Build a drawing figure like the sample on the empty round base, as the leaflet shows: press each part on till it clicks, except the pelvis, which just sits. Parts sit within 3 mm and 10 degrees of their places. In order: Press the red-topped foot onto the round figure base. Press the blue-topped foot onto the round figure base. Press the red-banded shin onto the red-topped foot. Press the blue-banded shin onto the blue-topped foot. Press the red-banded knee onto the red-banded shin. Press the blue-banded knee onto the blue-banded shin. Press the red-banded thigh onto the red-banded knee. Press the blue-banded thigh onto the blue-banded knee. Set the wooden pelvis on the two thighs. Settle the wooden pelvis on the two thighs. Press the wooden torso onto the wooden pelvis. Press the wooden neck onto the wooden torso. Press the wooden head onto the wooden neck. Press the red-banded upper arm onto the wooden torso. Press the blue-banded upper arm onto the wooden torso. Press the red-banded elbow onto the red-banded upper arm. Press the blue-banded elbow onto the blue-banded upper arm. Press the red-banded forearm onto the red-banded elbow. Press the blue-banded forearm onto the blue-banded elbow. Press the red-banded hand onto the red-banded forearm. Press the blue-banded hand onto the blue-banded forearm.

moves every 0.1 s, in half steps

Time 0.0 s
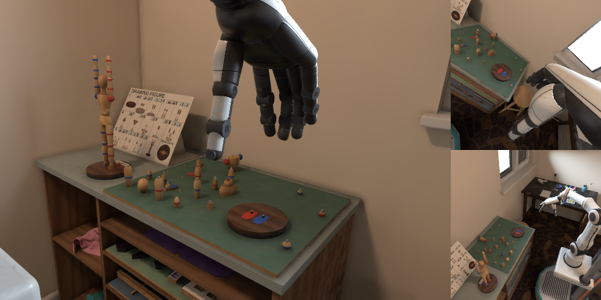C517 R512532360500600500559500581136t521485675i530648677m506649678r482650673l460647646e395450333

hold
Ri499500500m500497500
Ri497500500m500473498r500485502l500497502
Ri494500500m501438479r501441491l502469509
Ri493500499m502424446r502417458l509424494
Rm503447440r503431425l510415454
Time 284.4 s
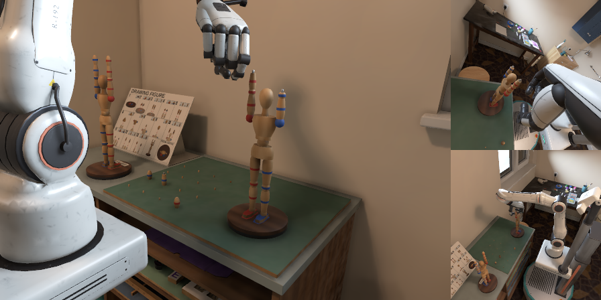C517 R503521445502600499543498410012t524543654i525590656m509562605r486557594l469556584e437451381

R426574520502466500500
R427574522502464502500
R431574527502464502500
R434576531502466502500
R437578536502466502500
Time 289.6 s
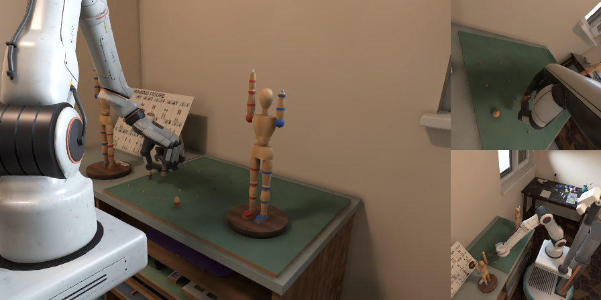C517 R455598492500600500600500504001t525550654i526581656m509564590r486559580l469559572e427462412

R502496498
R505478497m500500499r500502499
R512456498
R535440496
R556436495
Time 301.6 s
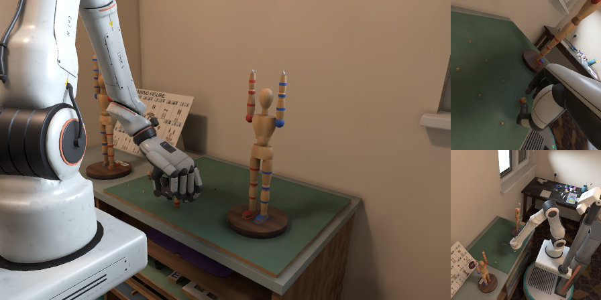C517 R472605452501600500595499468014t524542654i524592657m509562605r486557593l470555585e433456399

R500524498
R500512498
hold
hold
Rt500503500i500497499
Rt501505500i501494499
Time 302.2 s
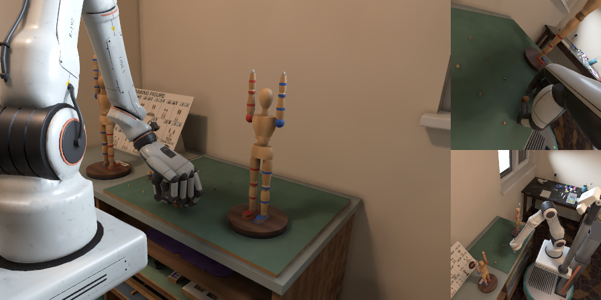C517 R472608452501600500595499468012t524543654i524591657m509562605r486557593l470555585e433457402

Ri501495500
Rt500503500i500495500
Ri501495500
Rt500502500i501495500
Rt500503500i501495500
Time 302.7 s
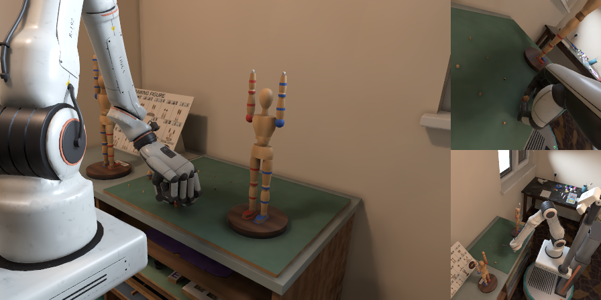C517 R472608452501600500595500468004t525548655i526583657m509562605r486557593l470555585e433457402

Rt500504500i500499500
Rt500501499i500499499l500500499
Rt500502498i500497498m500500497r500500497l500501497
Rt501503498i501495497m500500495r500500496l501500496
R500494498r500500496l501501496
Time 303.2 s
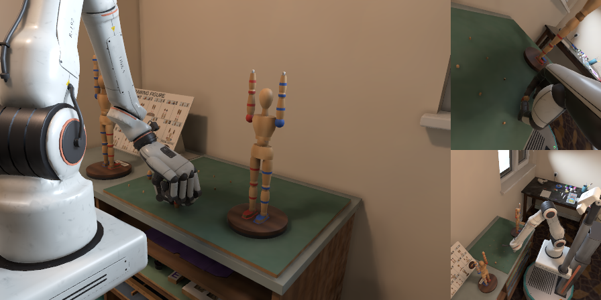C517 R472608452501600500595499468002t524548654i526582656m509562601r486557590l470556581e433457402

R500486498t501505498i501495498m500500495r500500496l501501496
R500478498m500500496r500500496l501501497
R500472500m500500496r500501496l500501497
R500470500m500500496r499501496l500501497
R500474498
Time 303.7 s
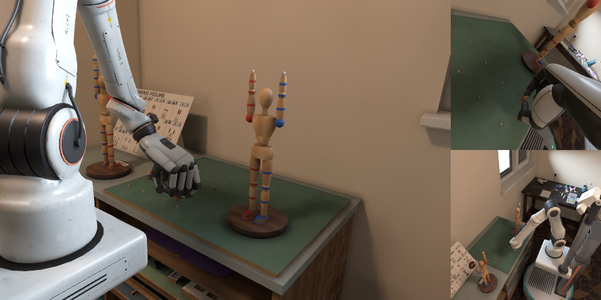C517 R472602452501600501595500469002t525549654i526581656m509562594r486558584l470558576e432455397

R500484498m500500496r499501496l500501497
R502494498m500500496l500501497
hold
Rm500502498r500502498
R500496498
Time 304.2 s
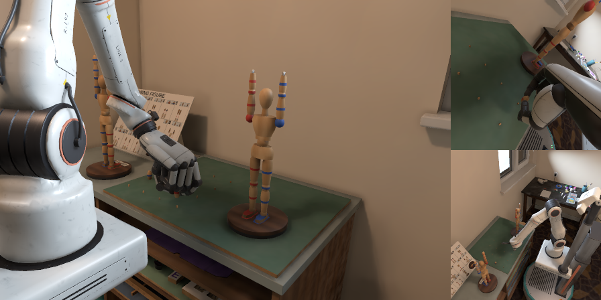C517 R472600452501600500595500468003t525549654i526581656m509564590r486559580l469559573e432454395

R500476498500496500500
R500454498500488500500
R500428498500478500500
R500408498500472500500
R506400501500468500500
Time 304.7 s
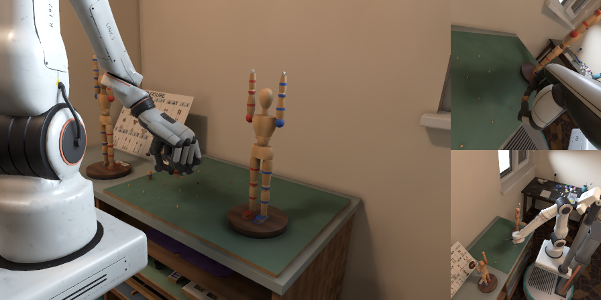C517 R472582452501600501599500486003t525549654i526581656m509564589r486560580l469559573e431450377

R513398504500466498500
R523398508500464498500
R533402512500464500500
R544406516500466500500
R551410521500466498500
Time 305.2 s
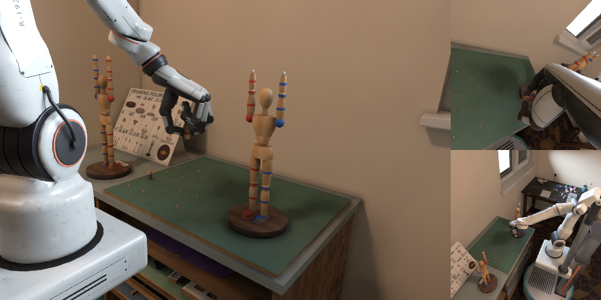C517 R481555455501600501598499520003t525549654i526581656m509564589r486560580l469559573e427451352

R557416522500466498500
R564420519502464498500
R567418513503464496500
R566416503503466496500
R562420492502468498500
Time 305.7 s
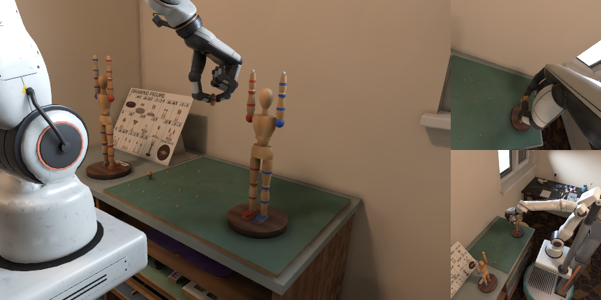C517 R498533459501600502586498552003t525549654i526581656m509564589r486560580l469559573e420452348

R556426483502470498500
R551428474502470498500
R546430465502470498500
R543434459502470498500
R544434455502470498500
